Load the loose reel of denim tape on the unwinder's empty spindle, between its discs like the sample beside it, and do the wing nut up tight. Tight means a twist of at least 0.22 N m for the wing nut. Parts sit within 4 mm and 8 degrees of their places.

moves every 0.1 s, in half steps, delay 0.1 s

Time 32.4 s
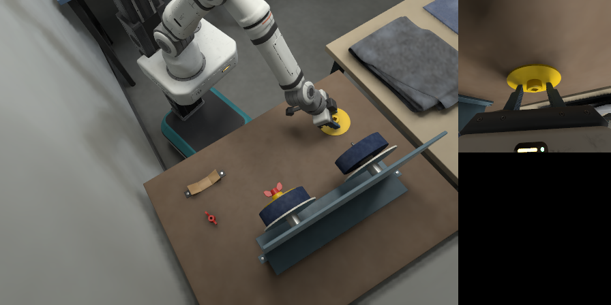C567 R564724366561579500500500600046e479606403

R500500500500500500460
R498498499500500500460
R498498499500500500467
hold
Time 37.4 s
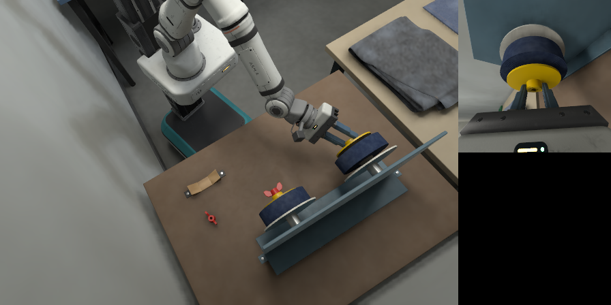C567 R563690330585532457455585474030e469602400

R506498489
R506498489
R506498489
R505500491
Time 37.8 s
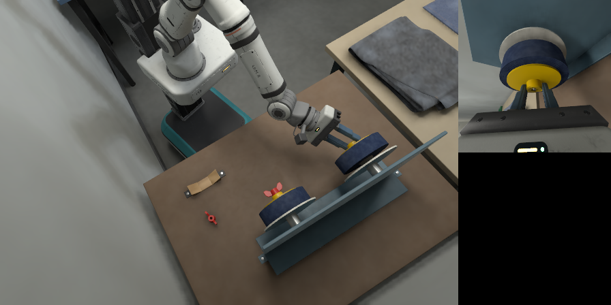C567 R565690328585532457455585474030e470602399

R506500489
R506500489
R506500489
R504500491
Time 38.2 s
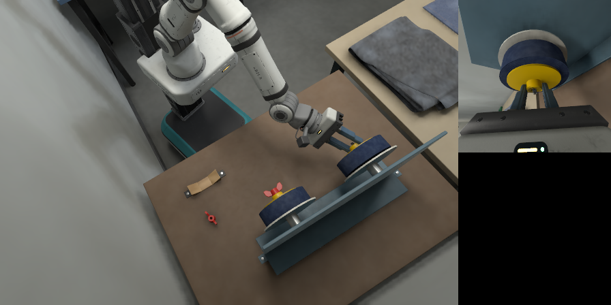C567 R566690326585532457455585474030e470603398

hold
R501498498
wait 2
R501498498500500500511
hold
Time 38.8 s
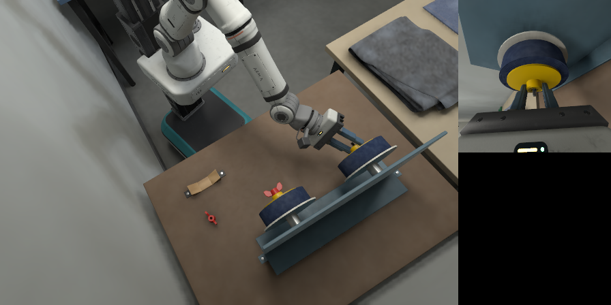C567 R566690326585532457455585474030e471604398

hold
hold
hold
hold
R495500507
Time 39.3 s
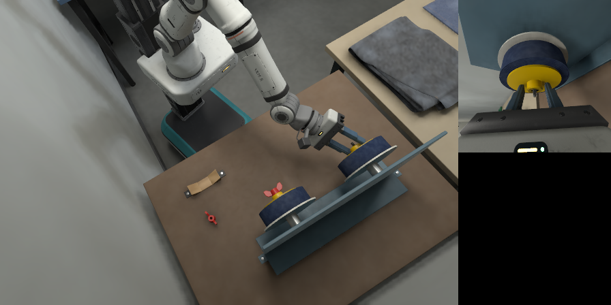C567 R566690326585532457455585474041e471604398

R489500517
R478500536499500502500
R463502559499500504500
R445508565498502512500
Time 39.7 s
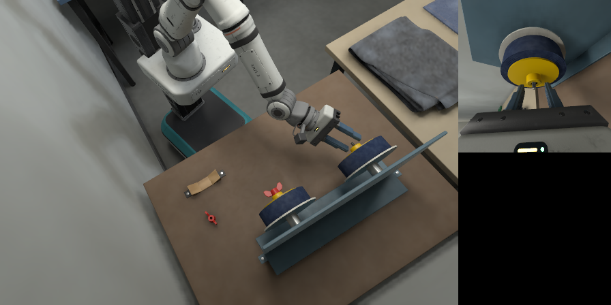C567 R562690332584533457454585474041e468600402

R430516555495506524500
R424522531495508535500
R428524509495508541500
R433524491495506541500
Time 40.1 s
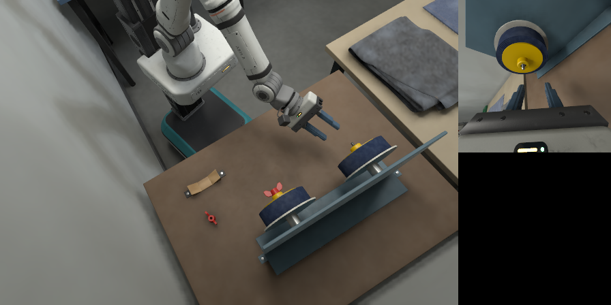C567 R546694340572550451433570474041e461594410

R434524481495504541500
R433522474497504542500
R430520469499504542500
R428518464501500541500
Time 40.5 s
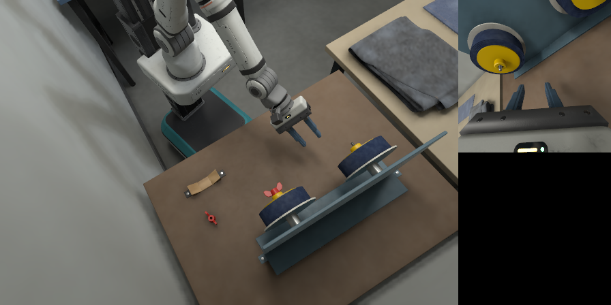C567 R534698335556565449418550474041e456592412

R423518460501498541500
R428516460504496536500
R444510468505496526500
R456506475506494517500
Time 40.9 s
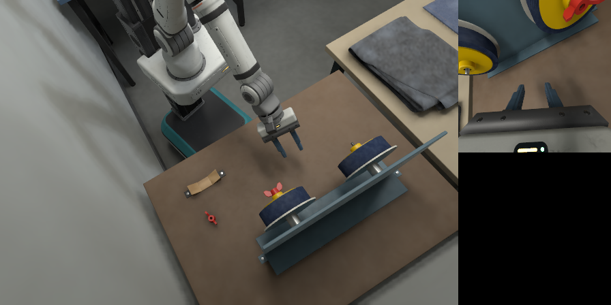C567 R519702328538579452408528473041e454592410

R461504479505492515500
R462504477505494515500
R451508471506492517500
R426510457510488523500
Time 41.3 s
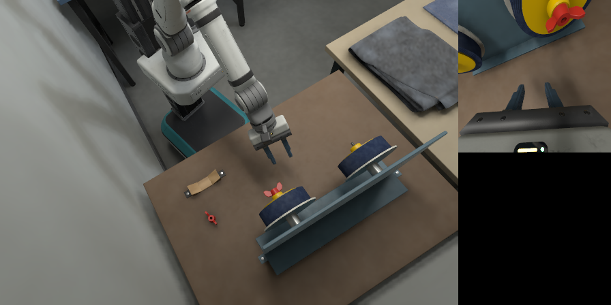C567 R510703322532585458407519469041e452592407

R405512447515482527500
R396512441517478528500
R396514441518478526500
R396514441519478524500
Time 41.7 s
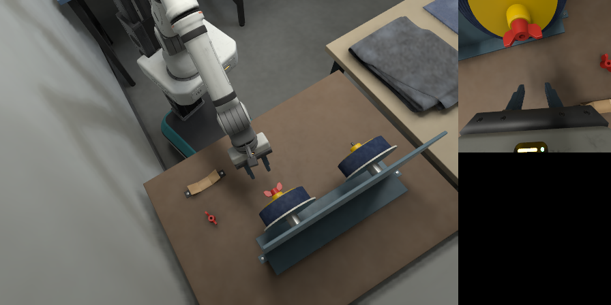C567 R492705312522593471410508458041e447595398

R396514441519476524500
R396514441519476522500
R398516442520476520500
R401520439520476520500
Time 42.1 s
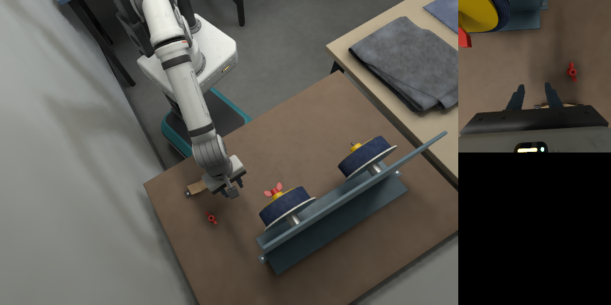C567 R471709300511599487417502444041e443601385

R411526436518478520500
R428536436515482516500
R455538444511486511500
R485532460
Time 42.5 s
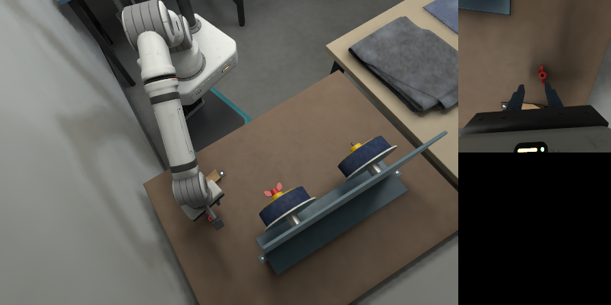C567 R455716287501600500426501432041e440613371

R502520477
hold
hold
hold
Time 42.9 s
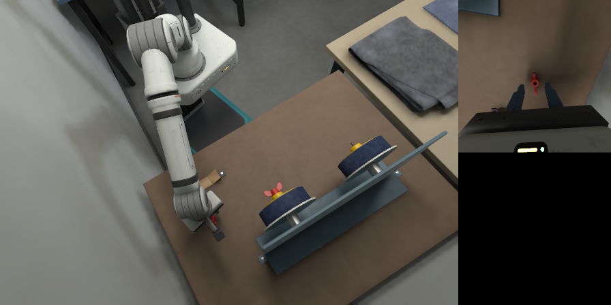C567 R456718285501600500426501432041e441616368

R500508500
R500518500
R500528500
R500532500499500502500
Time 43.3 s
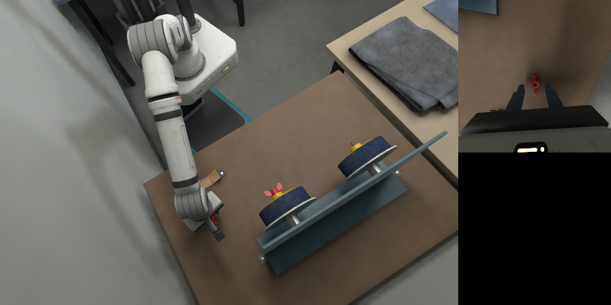C567 R456721285501600500426500432041e441618367

R500532500
R500524500
R499512497
hold
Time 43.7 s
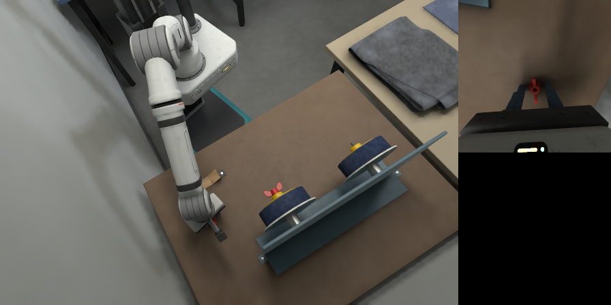C567 R456726285500600500426500432041e442620365

R500500500
hold
R500498500500500500460
R500500500500500500460
R500500500500500500461
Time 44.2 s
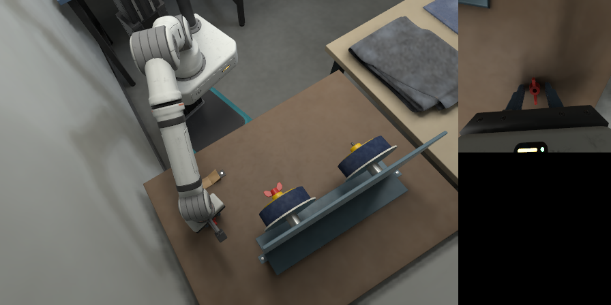C567 R456726285500600499426500432030e442620365

hold
hold
hold
R500496500
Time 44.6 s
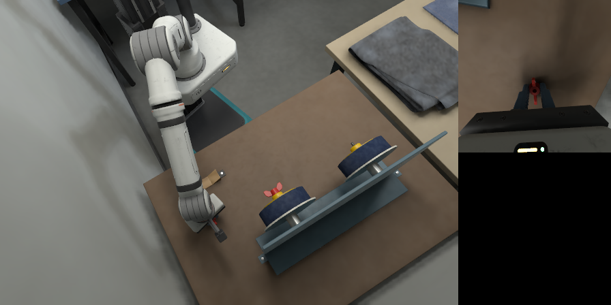C567 R456726285500600499426500432021e442620365

R499488502
R501474503
R517456511493498495500
R540442519484498492500
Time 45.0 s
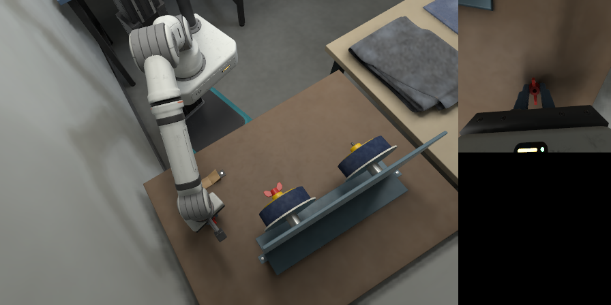C567 R457722286501600498427499432021e442617367

R565446531475496486500
R583456536470496484500
R590470539467494481500
R591474541465494480500
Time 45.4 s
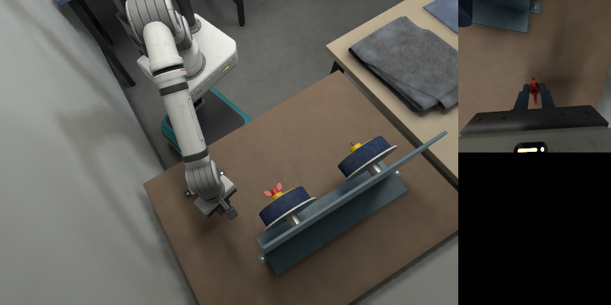C567 R475712293513596475429492431021e444605381

R591480541465494480500
R591480541467496481500
R592482544466496483500
R592480546464496482500
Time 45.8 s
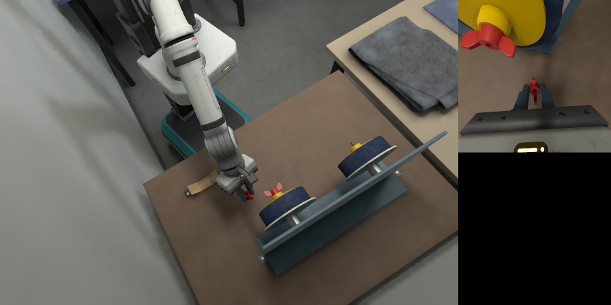C567 R493708302525585453429483432021e448598393

R591480547464494482500
R589480547464494482500
R590478549464496482500
R594476551464496482500
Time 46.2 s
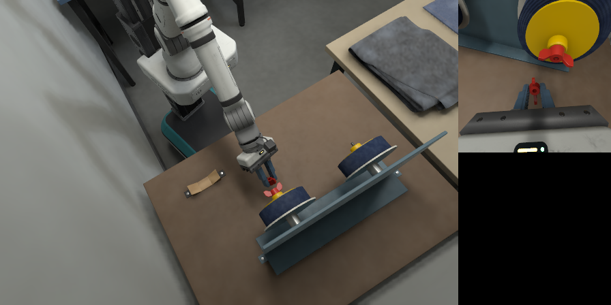C567 R509704310535569437429476434021e454595401

R592474552463496484500
R587474552463496484500
R586474554463498484500
R586474554463498484500
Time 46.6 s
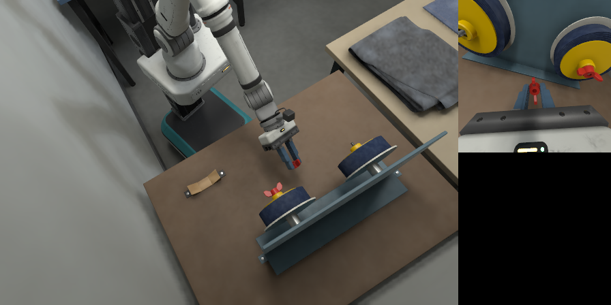C567 R529698322543544421426466441021e463596406

R584474554463496484500
R585472552463496484500
R584470549463498484500
R584472543463498484500
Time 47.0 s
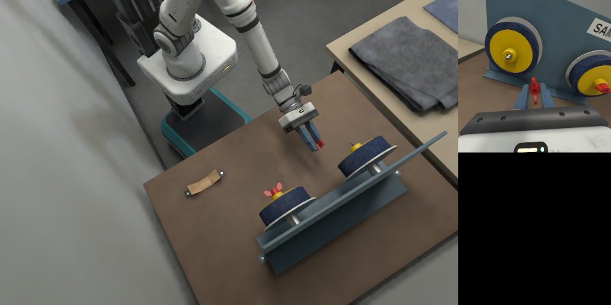C567 R546693333548518414423460449021e476601409

R583474525467498485500
R577478506473498487500
R554486488484498492500
R529492481
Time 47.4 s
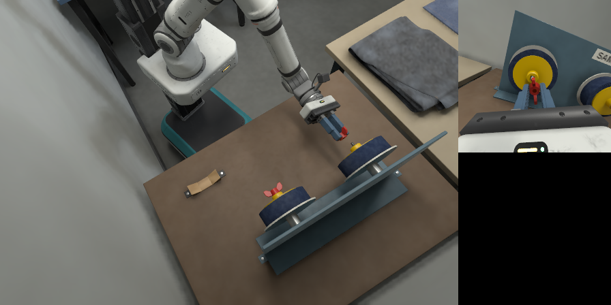C567 R559689334549501413421458455021e487609409

R508496484498500499500
hold
hold
hold
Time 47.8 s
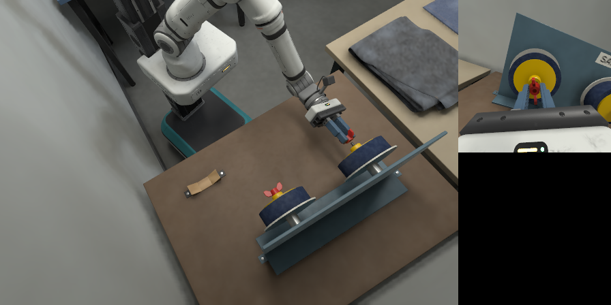C567 R560689332549500413421458456021e487610408

hold
R503500497
R504500495499502502500
R502500494
R501500496
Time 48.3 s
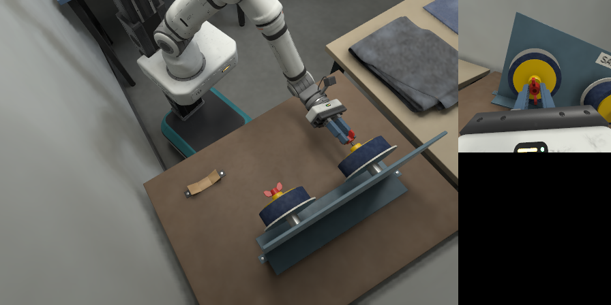C567 R561689331548500412421457456021e488610408

R502500494
R505500493
R505500493
R503498493
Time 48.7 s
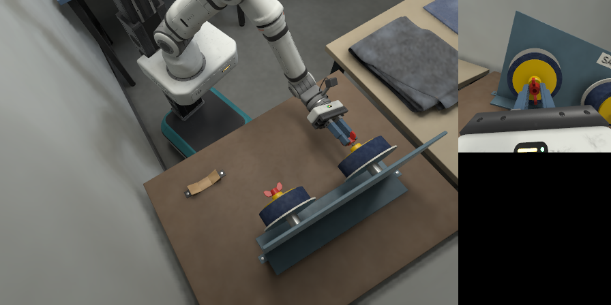C567 R562689329548500412421457456021e488611407

R503498493
R503500493
R504500495
R503500497
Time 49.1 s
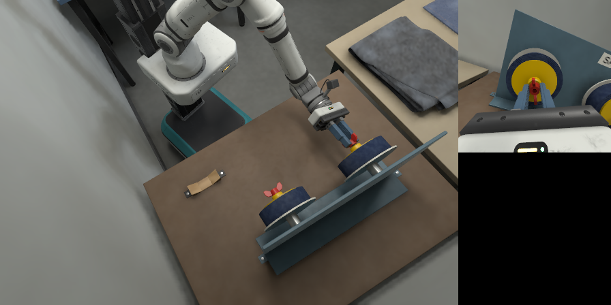C567 R562689328548500413421457456021e488611407

hold
hold
R501500498524500460500
R501500498546500419500
R501500498558500398500
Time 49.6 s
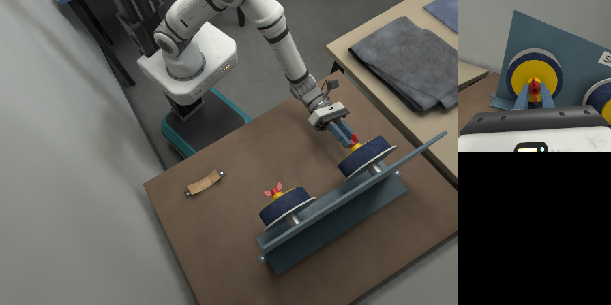C567 R562689328548500413413486452021e488611406

R501500498559500396500
R501500498559500396500
R501500498559500396500
R501500498559500396500
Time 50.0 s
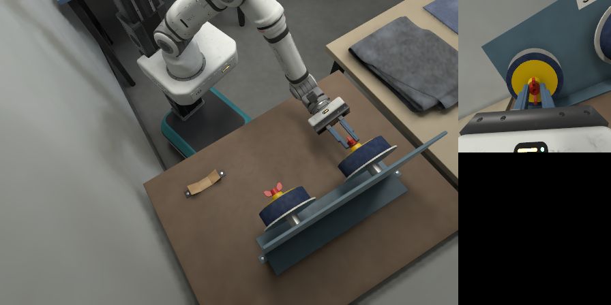C567 R562689328549500413432563462021e488611406

R501500498559500396500
R501500498559500396500
R501500498556500404500
R501500498537500437500
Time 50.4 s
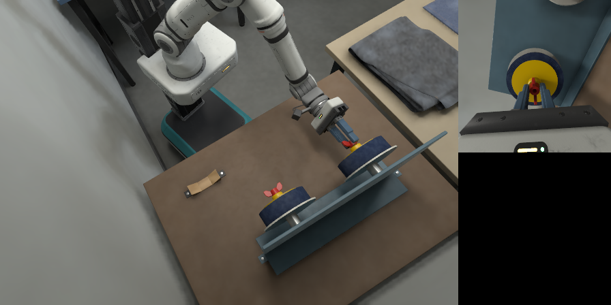C567 R562689328549500413493600497021e488611406

R501500498515500472500
hold
hold
R501500498500500500526
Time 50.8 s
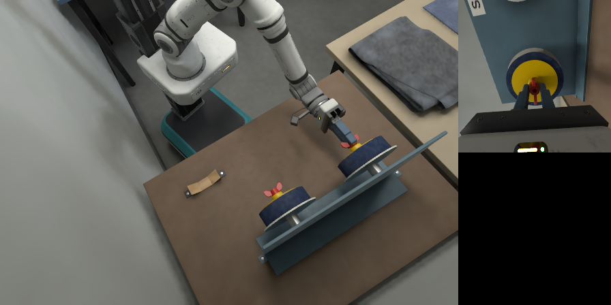C567 R562689328549500413506600503021e488611406

hold
hold
hold
hold
hold
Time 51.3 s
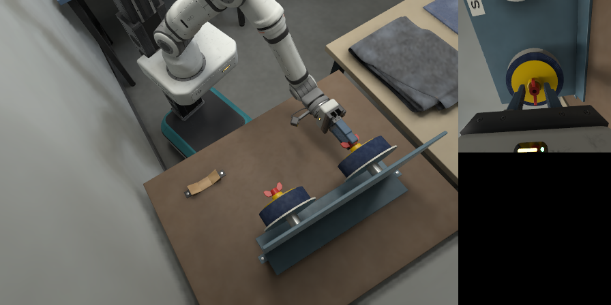C567 R562689328549500413506600503047e488611406

R496502499499500502500
R478510490491500514500
R460524481484500526500
R461538479481500533500
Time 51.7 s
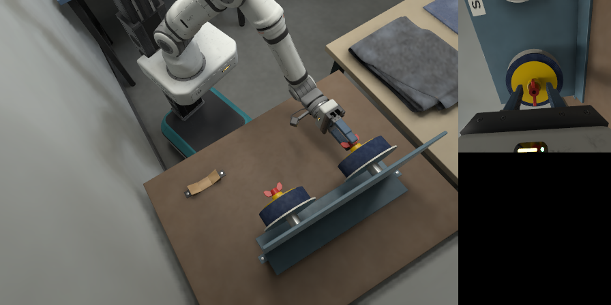C567 R560691327549500413500600499047e488612404

R475548486481500533500
R498546499479500533500
R514542508480502535500
R530526518480502535500
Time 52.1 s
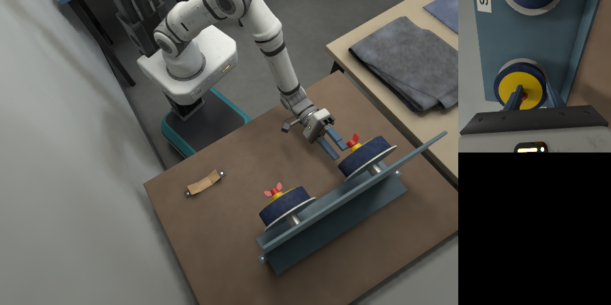C567 R556699325549499413476596486048e491618400

R536510522481500533500
R536486522481500533500
R530462518480500535500
R511444506480500535500
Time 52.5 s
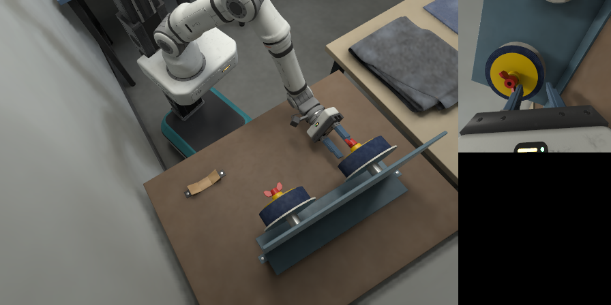C567 R563699329548499412451583472047e494618404

R491440495481500533500
R472444483481500533500
R461454479481500533500
R452474473479500533500
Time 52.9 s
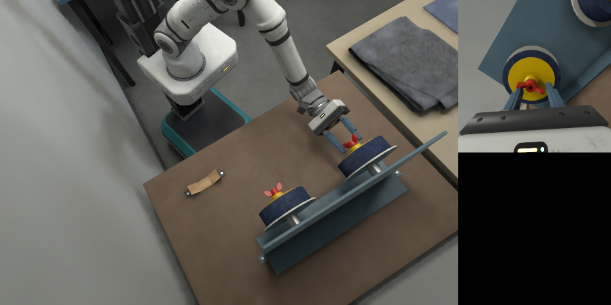C567 R560688326549500413433564462047e486610406

R449498470479500533500
R462524477481500533500
R476538484481502533500
R493544495481502533500
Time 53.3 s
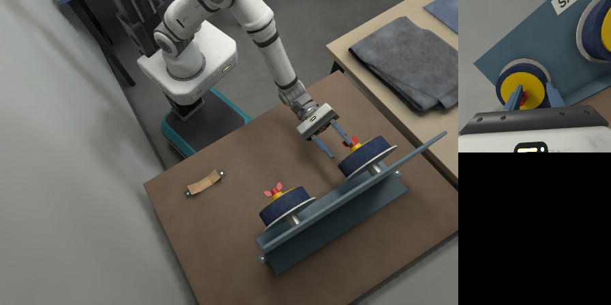C567 R552689322549500413422544456048e484610402

R509542504481500533500
R527528514481500533500
R540510524480500535500
R541484526480500535500
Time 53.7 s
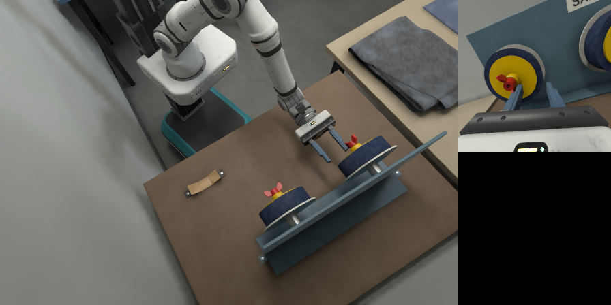C567 R556696324549499413414514452047e489615401

R536462522480500535500
R524446516481500533500
R512438509481500533500
R493438497479500533500
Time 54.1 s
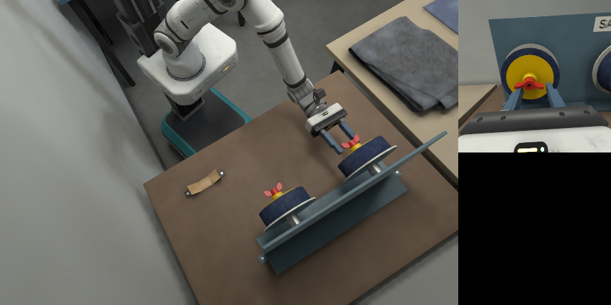C567 R561689327548500413413489452047e487610406

R475446486481500533500
R464470478481500533500
R460492476481500533500
R465516478481500533500
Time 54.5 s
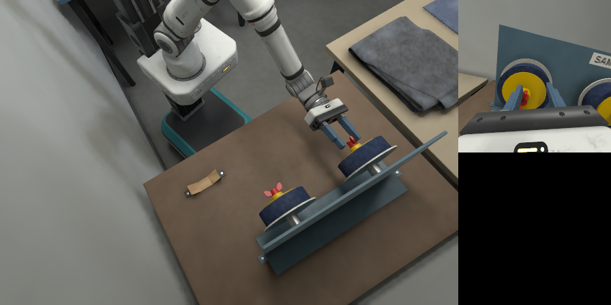C567 R556680324549500413419462455048e480605407

R476528484481500533500
R491540495481500533500
R507544505481500533500
R530536518480500535500
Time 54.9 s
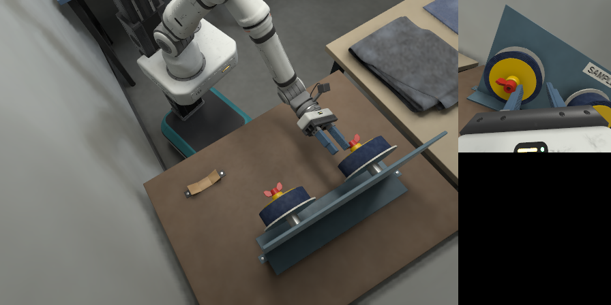C567 R553686322549500413431439461047e483609403

R544518525480500535500
R551496530480500535500
R546480526481500533500
R528490515481500533500
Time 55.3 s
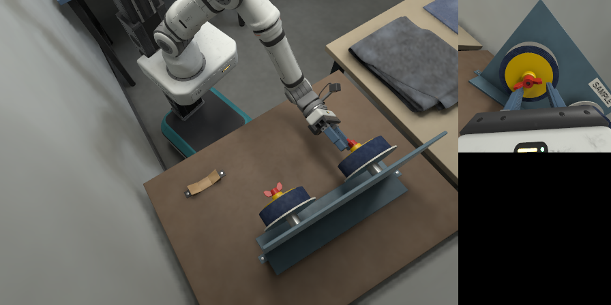C567 R561688327549500413449419472047e487611406

R509506504482498532500
R497514497488500519500
R497506497495500507500
hold
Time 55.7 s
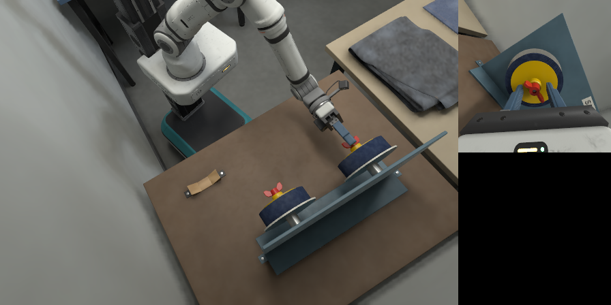C567 R563689327548500412464409480047e489612406

R500498500
R500498500500500500460
R500498500500500500460
R500500500500500500460
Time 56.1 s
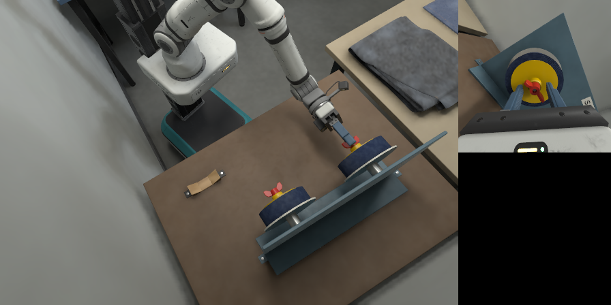C567 R563689327549500413464409480038e488612406

R500500500500500500460
R499500502500500500466
hold
hold
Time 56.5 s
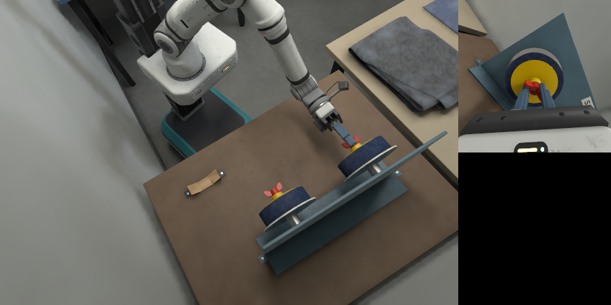C567 R563689327548500413464409481021e488612406

hold
R499500502501500496500
R499500502512500479500
R499498502523500462500
R499498502527500451500
